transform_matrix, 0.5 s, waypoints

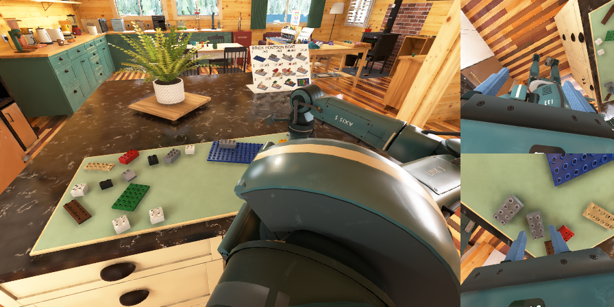R 118 -606 69, 0 -1 -100, 17 -99 1, 46. L 312 164 487, 0 0 -100, 0 -100 0, 110. Base. Head -64 35. Camera 68 -79 457, 36 -73 -57, -90 -44 0
right matrix: 0.986 0.168 -0.001 0.118 0.168 -0.986 -0.013 -0.606 -0.003 0.012 -1.000 0.069; gripper: 0.046
left matrix: 1.000 0.002 0.000 0.312 0.002 -1.000 -0.002 0.164 0.000 0.002 -1.000 0.487; gripper: 0.110
base: 0.000 0.000 0.000
head: -1.112 0.611

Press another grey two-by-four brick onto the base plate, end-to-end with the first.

right matrix: 0.986 0.168 -0.004 0.116 0.168 -0.986 -0.010 -0.606 -0.005 0.010 -1.000 0.064
left matrix: 1.000 0.002 0.001 0.312 0.002 -1.000 -0.002 0.164 0.001 0.002 -1.000 0.487
